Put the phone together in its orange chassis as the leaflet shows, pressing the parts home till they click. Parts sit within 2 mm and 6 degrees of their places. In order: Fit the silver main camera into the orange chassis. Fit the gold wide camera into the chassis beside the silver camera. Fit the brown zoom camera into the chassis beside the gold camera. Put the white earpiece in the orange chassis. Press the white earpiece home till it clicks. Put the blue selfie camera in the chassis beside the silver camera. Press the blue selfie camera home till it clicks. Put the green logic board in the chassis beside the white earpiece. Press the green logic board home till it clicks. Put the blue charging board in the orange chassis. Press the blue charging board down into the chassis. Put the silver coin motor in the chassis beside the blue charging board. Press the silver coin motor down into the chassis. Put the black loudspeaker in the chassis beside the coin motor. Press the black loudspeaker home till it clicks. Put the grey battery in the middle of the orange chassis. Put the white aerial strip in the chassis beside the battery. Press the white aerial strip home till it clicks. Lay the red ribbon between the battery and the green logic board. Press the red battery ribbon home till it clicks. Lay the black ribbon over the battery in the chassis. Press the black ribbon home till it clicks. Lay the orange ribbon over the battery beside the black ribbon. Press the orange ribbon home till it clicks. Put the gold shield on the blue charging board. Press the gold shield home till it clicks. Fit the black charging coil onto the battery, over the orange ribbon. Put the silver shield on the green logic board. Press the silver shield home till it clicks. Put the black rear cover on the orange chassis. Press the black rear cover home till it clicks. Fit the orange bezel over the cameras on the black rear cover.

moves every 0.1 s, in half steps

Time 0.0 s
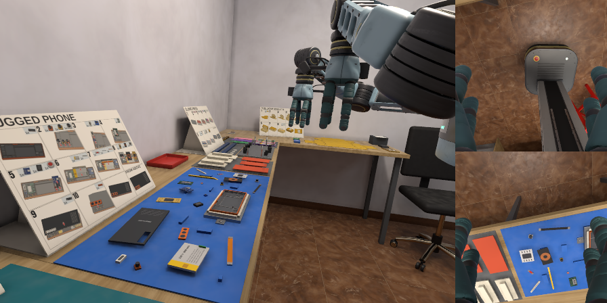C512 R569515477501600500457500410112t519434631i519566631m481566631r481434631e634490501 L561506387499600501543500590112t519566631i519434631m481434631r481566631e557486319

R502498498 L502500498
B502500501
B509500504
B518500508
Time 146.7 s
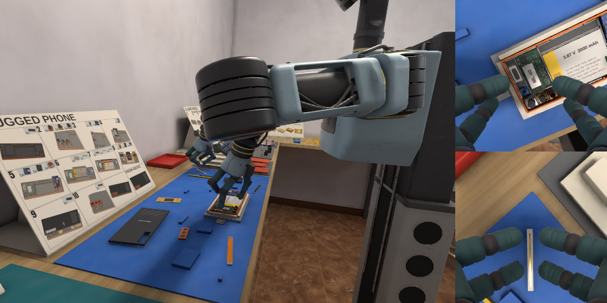C512 R473571519477593530581501559013t519485609i519514609m481514609r481486609e554493527 L505564414478596519563499578034t519525610i519475611m481457631r481543631e506498326

L509512349502604500500t500500499i500501499m500505496r500495496
L509520359502600500500t500497498i500505497m500516491r500484491
L509526371502592500500t500497500i500504500m500512484r500488484
L507532391502580500500m500511484r500489484
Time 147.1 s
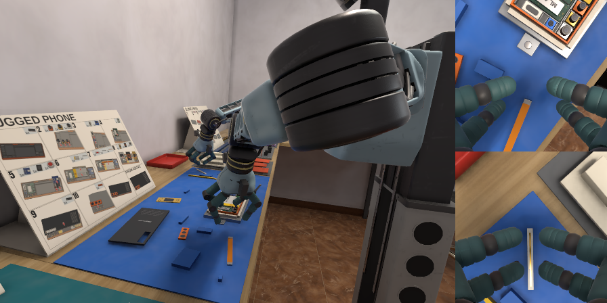C512 R473571519477593530581501559013t519485609i519514609m481514609r481486609e554493527 L507567388492595529596500527021t519519608i519481608m481468624r481532623e525495301

L505534413502564500500m500506487r500494487
L505526444502542500500m500506491r500494491
L504516468m500507495r500493495
L503506486500510500500m500508497r500491498
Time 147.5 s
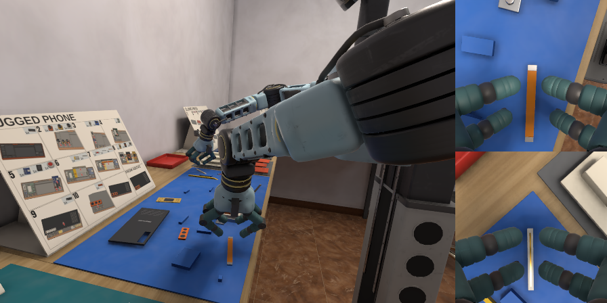C512 R473571519477593530581501559013t519485609i519514609m481514609r481486609e554493527 L508571378500595532600500500016t519516609i519484609m481475611r481525611e536494294

Lt500499499i500501499m500504499r500495499
Lt500496497i500507496m500504497r500495497
L502500500t500500499i500501500m500505500r500496500
R502502498 Lt500498499i500503499m500504498r500496498
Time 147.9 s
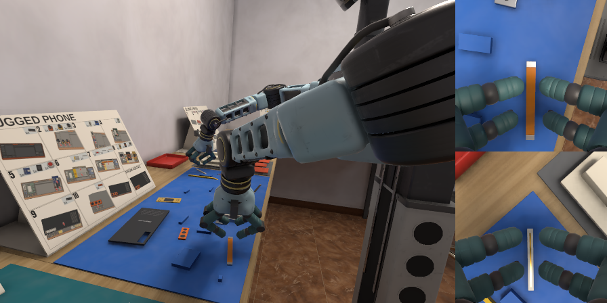C512 R473571519477593530581501559013t519485609i519514609m481514609r481486609e554493527 L508571377501595532600500497010t519514607i519487607m481481608r481518608e536494294

R502514498 Lt500502502i500497502m500503501r500498501
R501526496
R501536496500498500500
R501536496
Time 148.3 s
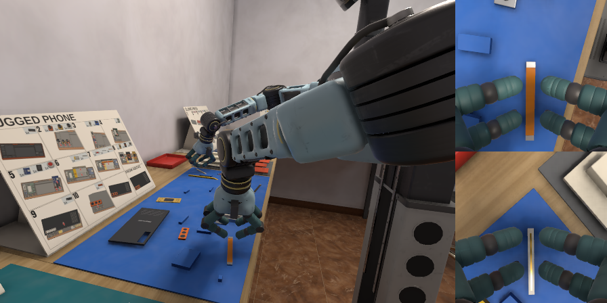C512 R473574518477593530581501559013t519485609i519514609m481514609r481486609e553495526 L508571377501595531600500497014t519515609i519485609m481484609r481516609e536494294

R502530498
R502522498
hold
hold
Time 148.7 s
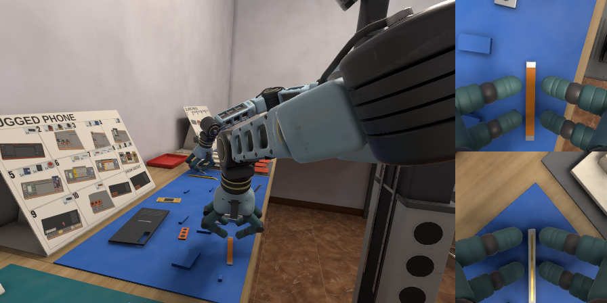C512 R473578518477593530580500559013t519485609i519514609m481514609r481486609e553497525 L508571377501595531600500497015t519515609i519485609m481484609r481516609e536494294

hold
Rt500505500i500495500m500495500r500505500
hold
Rt500505500i500495500m500495500
Rt500505500i500495500m500495500r500505500
